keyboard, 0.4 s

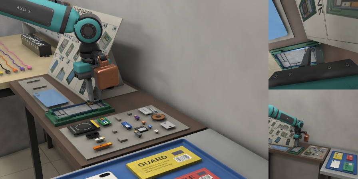R -154 469 1250, 0 100 0, 88 0 48, 17. Camera 504, -2 34 94, 100 6 0

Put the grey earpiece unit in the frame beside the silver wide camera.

> r4 s1 z15
